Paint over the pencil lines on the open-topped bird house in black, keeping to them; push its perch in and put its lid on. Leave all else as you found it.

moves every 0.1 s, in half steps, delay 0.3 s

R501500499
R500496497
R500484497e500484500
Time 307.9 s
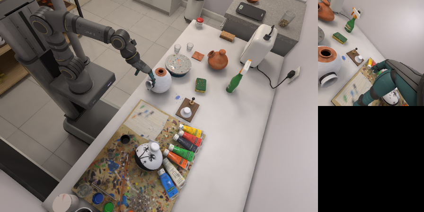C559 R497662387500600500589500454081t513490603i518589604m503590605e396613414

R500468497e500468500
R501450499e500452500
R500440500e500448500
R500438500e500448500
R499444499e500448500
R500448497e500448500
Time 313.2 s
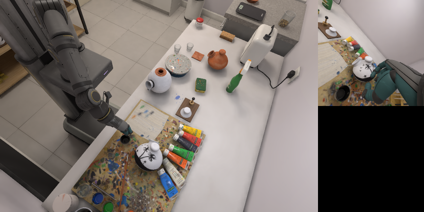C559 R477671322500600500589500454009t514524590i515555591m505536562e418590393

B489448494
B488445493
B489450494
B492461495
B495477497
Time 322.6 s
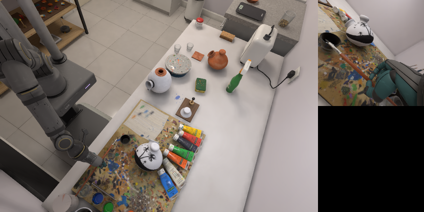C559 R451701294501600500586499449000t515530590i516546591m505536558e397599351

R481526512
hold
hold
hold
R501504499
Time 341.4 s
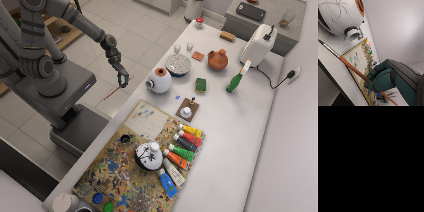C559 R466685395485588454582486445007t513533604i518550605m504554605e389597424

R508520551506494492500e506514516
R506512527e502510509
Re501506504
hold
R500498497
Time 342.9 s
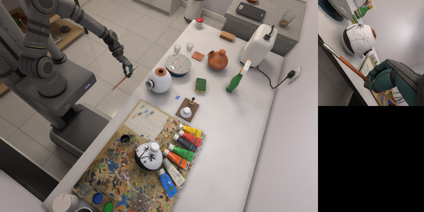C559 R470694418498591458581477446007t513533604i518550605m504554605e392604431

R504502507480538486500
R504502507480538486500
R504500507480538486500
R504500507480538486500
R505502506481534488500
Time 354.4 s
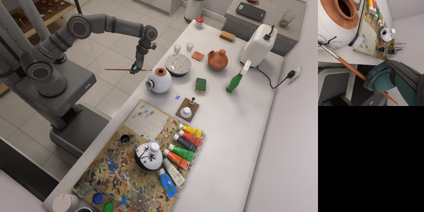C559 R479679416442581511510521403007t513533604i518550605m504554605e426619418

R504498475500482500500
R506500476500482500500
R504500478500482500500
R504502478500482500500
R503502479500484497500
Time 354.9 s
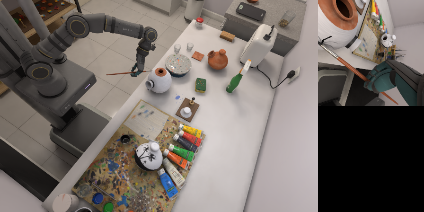C559 R480679410439579505521523405007t513533604i518550605m504554605e425617416

R502498485500488497500
R505496490
R508492491501496501500
R509490486501494504500
R509488486501492504500
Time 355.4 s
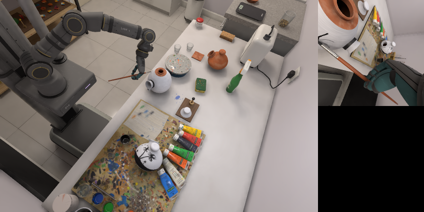C559 R481679406440580498533522408007t513533604i518550605m504554605e423614416

R509488486500492503500
R508490488500492503500
R508490485500492503500
R508492485498492504500
R509490484498490504500
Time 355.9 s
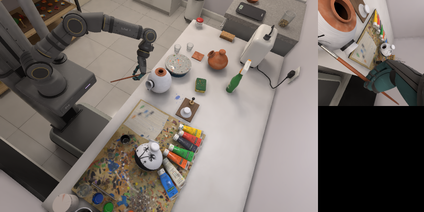C559 R483677404439579495537523410007t513533604i518550605m504554605e424614415

R509492484498488504500
R509492484499488501500
R509494484499486501500
R508496482496486501500
R508498482496486501500
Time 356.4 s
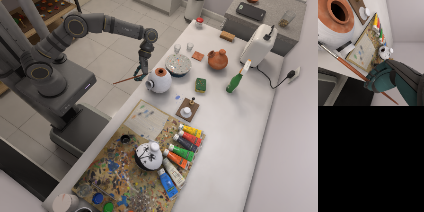C559 R484675401437577490542524412007t513533604i518550605m504554605e425615414

R507500483496486498500
R505500485497486497500
R504500486496486496500
R503500489
R500500494
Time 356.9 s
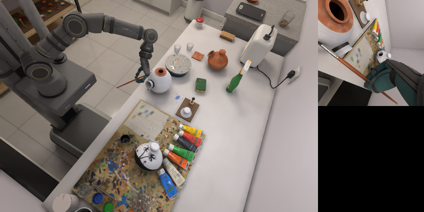C559 R487675397438576481552522417007t513533604i518550605m504554605e425614414

R497496500
R494494505
R491492508
R490494509503502500500e492496509
R484500515508512500500
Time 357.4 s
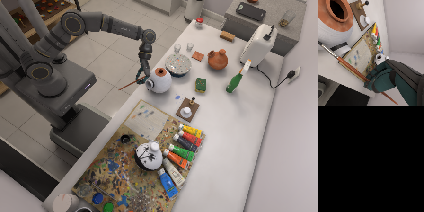C559 R487675395441577476557519420007t513533604i518550605m504554605e423612414

R479508519517524501500
R475514523523532501500
R476516524527536500500
R476518527526536499500
R477518528526536496500
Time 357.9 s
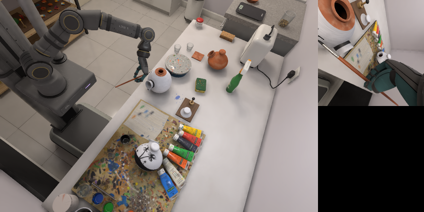C559 R484675398439578483552523418007t513533604i518550605m504554605e422611415

R477518531523536496500
R478516533523536496500
R480516537520538495500
R482516537519540494500
R485516540517540492500
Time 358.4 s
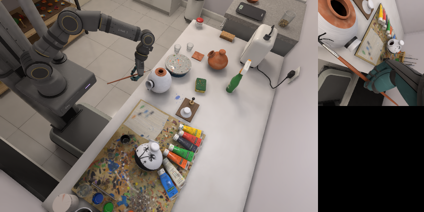C559 R480678405439579512532537413007t513533604i518550605m504554605e422609412

R488516540517540492500
R489514542517540492500
R492516542516540491500
R493516544516540491500
R496516541513536491500
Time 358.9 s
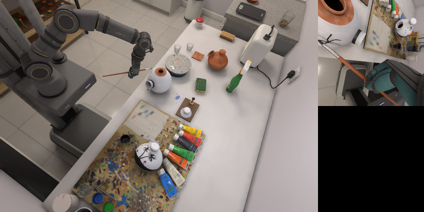C559 R476683416452577542505550414007t513533604i518550605m504554605e420606411

R498510528510526493500
hold
hold
hold
R499502493
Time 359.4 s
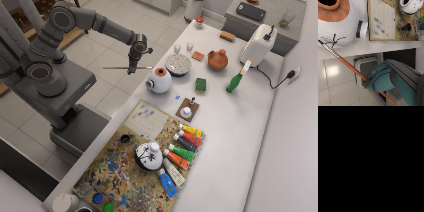C559 R475686426472574561486560421007t513533604i518550605m504554605e418604410

R499506490
R499508487
R501506489
R502502490
R500500492
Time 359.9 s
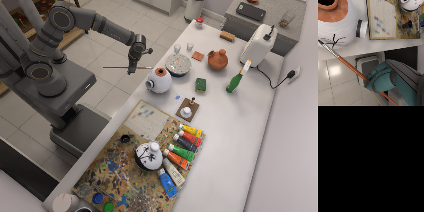C559 R475687425473573563484561422007t513533604i518550605m504554605e417603410

R499496484500494503500
R498496477501488501500
R500496470501482501500
R500498467501480501500
R502498469500480500500
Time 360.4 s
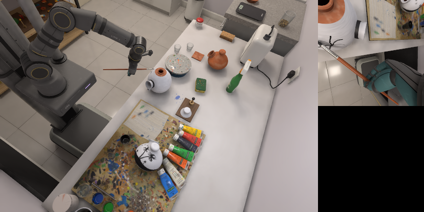C559 R475687423472573562485561422007t513533604i518550605m504554605e418604409

R500500470500480500500
R500502473499480499500
R499506474499482499500
R498508477499484499500
R500508479497484497500
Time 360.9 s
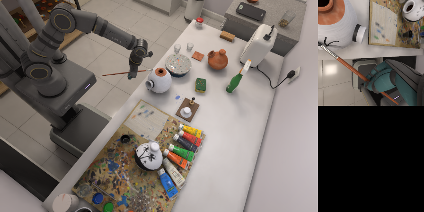C559 R475687418464573559494561421007t513533604i518550605m504554605e419604408

R500508482497486497500
R498508483497488497500
R498508486499490496500
R498508489499492496500
R498508489499492496500
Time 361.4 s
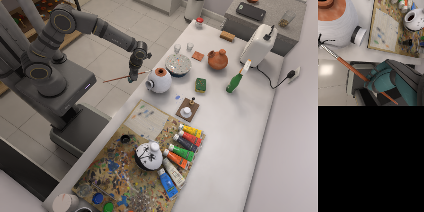C559 R475689412458574552506560420007t513533604i518550605m504554605e420604407

R499506487497490497500
R499502487
R502498490499496499500
R502496487500494500500
R505494482500490500500
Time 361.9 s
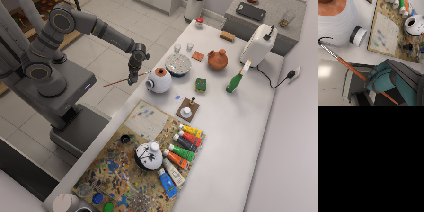C559 R475691409456576548514558420007t513533604i518550605m504554605e419603407

R504494478500488503500
R506494476498488504500
R505496479498488504500
R505498479499486501500
R505500479497486500500
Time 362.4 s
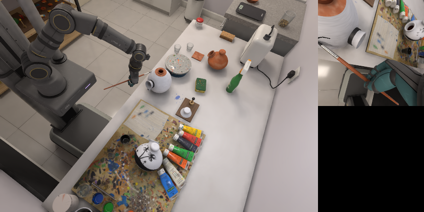C559 R475690406453576544519558421007t513533604i518550605m504554605e420604406

R504500480497488500500
R502500482497488500500
R502502482496490498500
R501506483496490496500
R501508486497490494500
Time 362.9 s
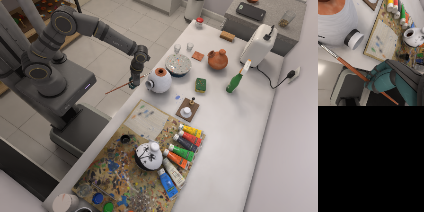C559 R476690402447576538526557422007t513533604i518550605m504554605e421605405

R499510487497492494500
R499510487498492491500
R499512487496494490500
R498514489496494487500
R498516489497494484500
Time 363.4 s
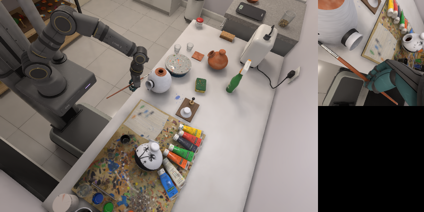C559 R477692399447578532534554423007t513533604i518550605m504554605e421604405

R498516491497494484500
R499510493498496489500
R499504496
R497498500
R493492504
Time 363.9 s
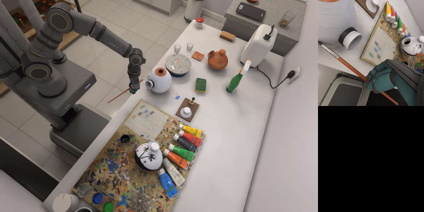C559 R477695396453584527542548424007t513533604i518550605m504554605e418602406

R491490508
R490492509497500497500
R489498512488500489500
R485504516478502482500e465490536
R486506520470502476500
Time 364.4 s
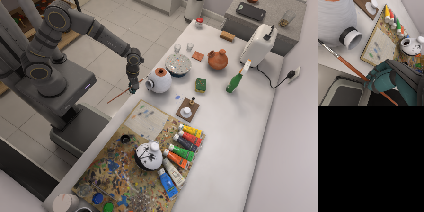C559 R476695397455585527544547424007t513533604i518550605m504554605e416601406

R487506522466502477500
R493502519461504481500
R498500518463504485500
R501498513474504491500
hold
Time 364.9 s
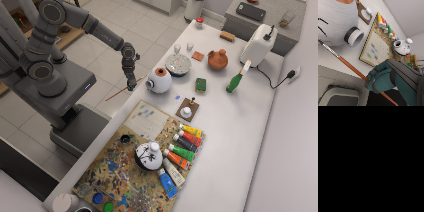C559 R474696400465593515548531418007t513533604i518550605m504554605e410599413

hold
hold
hold
R502500493
R506500489499500501500
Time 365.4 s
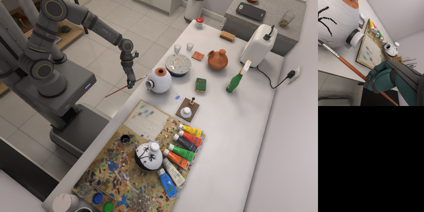C559 R474696402473596497548510413007t513533604i518550605m504554605e407602421

R508500488
R509500489
hold
R502500493
R502500493500498500500
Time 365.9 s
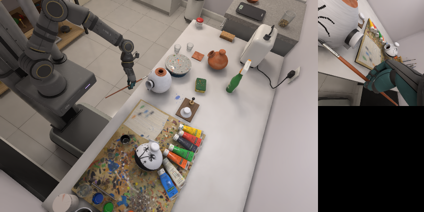C559 R474696401473596496547510413007t513533604i518550605m504554605e408603420

R502500490500496500500
R503498489
R503500489500496500500
R503500489500494500500
R502502487500494500500
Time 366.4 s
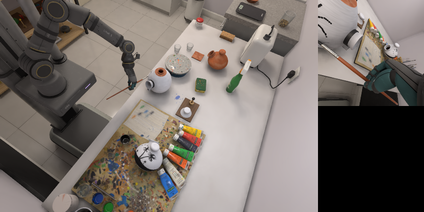C559 R475696400473596496548510413007t513533604i518550605m504554605e409603420

R501502489500494500500
R502502490
R502502490499496499500
R502502490499496499500
R500504492
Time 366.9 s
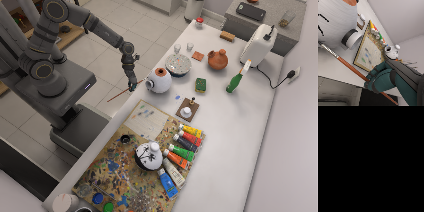C559 R476697398473596494552510415007t513533604i518550605m504554605e409602419

R502504493501496499500
R502506493
R500504494500496497500
R500500494
R500494497
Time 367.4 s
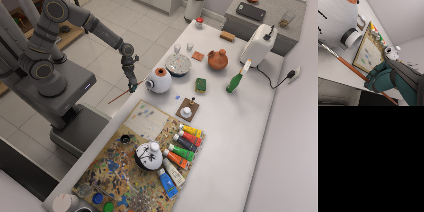C559 R476697396474596493554509416007t513533604i518550605m504554605e409603419

R502490496
R503490495500498503500
R503492492
R503494492500496503500
R505494490
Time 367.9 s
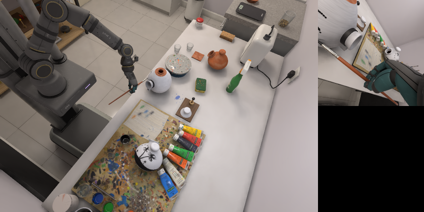C559 R477697396475597493556508417007t513533604i518550605m504554605e409602419

R505494490500496500500
R505496490500494500500
R503498489500494500500
R505500488500494500500
R504500486500494500500
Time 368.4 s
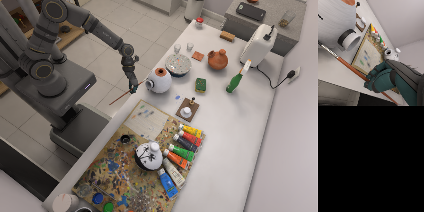C559 R477696394474596492557509418007t513533604i518550605m504554605e409602418

R505500488500494500500
R505500488500494500500
hold
hold
R496498501
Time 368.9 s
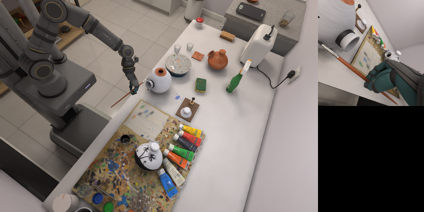C559 R479696392474596490561509421007t513533604i518550605m504554605e409601417

R491498505
R488496508
R488496508
R485496511
R482496516499498499500
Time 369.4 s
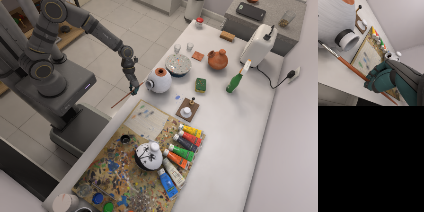C559 R479696392474596490563509422007t513533604i518550605m504554605e409601417

R484496530495490494500
R488494543491482487500
R490492558487476482500
R491490565486472478500
R491490565486470478500
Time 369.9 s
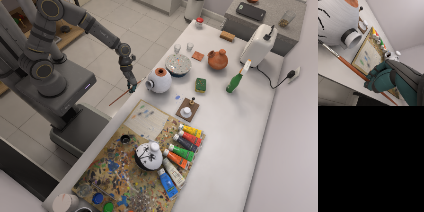C559 R475695395476596488564507423007t513533604i518550605m504554605e406599418

R491492556485474481500
R494494541489480485500
R497496527493488490500
R499498511497494494500
hold
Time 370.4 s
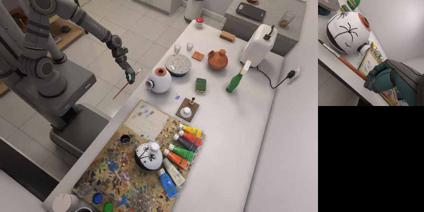C559 R474693408494597475578489438007t513533604i518550605m504554605e395600426

hold
hold
R491500505
R483498508e493490490
R475496490505498506500
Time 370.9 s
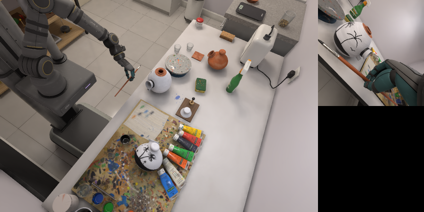C559 R474693412500596472580483443007t513533604i518550605m504554605e392601428

R477492459511496512500
R485490417519494518500
R496486388523492523500
R503486368526492525500
R506484363526492525500
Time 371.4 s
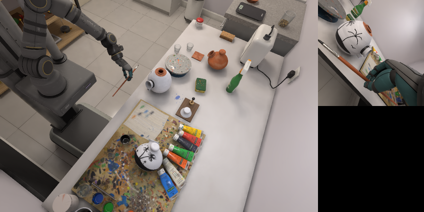C559 R470693410498597475581487443007t513533604i518550605m504554605e391597424

R505484361526492525500
R505484361524492524500
R505484361526492525500
R505486361526492525500
R505486361527490524500
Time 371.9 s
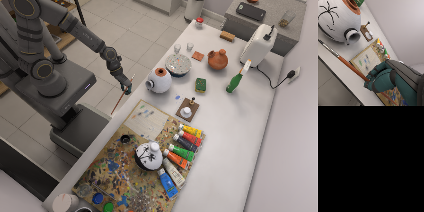C559 R470690387482598490584510447007t513533604i518550605m504554605e396589402

R505486361527490524500
R505486361527490524500
R505488361524492521500
R506494363518490514500
R505498364508490503500
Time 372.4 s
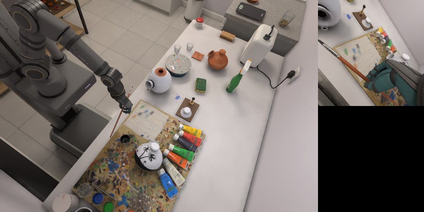C559 R471687358464593507583535457007t513533604i518550605m504554605e406591387

R506504366496490487500
R506510369486492475500
R507514370481492466500
R509516372478492463500
R509516372478490463500
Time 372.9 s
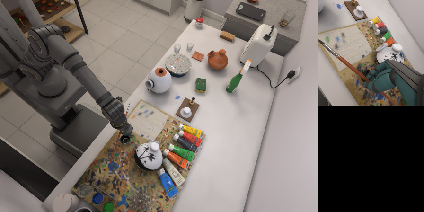C559 R472685326454587516582549469007t513533604i518550605m504554605e417600371

R509516372478490463500
R509520372478492463500
R507530376478492463500
R507558400482494471500
R504586429487496479500
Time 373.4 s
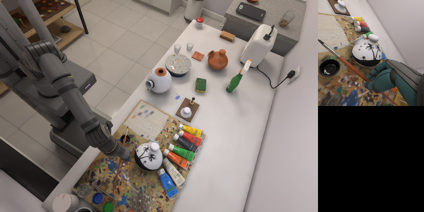C559 R475689297478597500593522471007t513533604i518550605m504554605e415606357

R503604465492498488500
R501602486
R501580499
R501554501
R501528501
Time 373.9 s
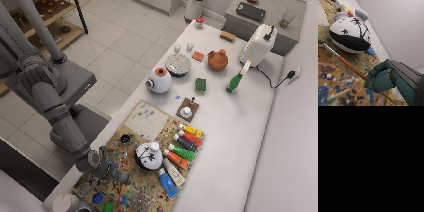C559 R477700277496599489596500473007t513533604i518550605m504554605e411618341

R501514501
hold
hold
hold
hold
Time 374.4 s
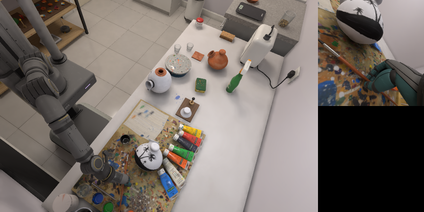C559 R477715276498599487596499474007t513533604i518550605m504554605e411625337

hold
Re507500505
R500500503
hold
hold
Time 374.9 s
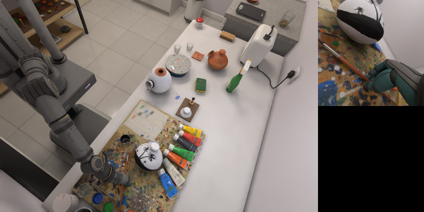C559 R477715276498599487596498474007t513533604i518550605m504554605e411625336

hold
Ri500499500
Rt500501500
Rt500499500i500501500m500501500
Rt500498500i500502500m500502500
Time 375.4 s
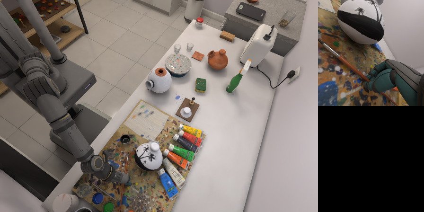C559 R478715277498599487596498474007t513533604i518550605m504554605e412625337

Rt500498500i500503500m500503500
Rt500497500i500503500m500503500
Rt500492500i500507500m500505500
Rt500489500i500510500m500506500
Rt500489500i500510500m500503500
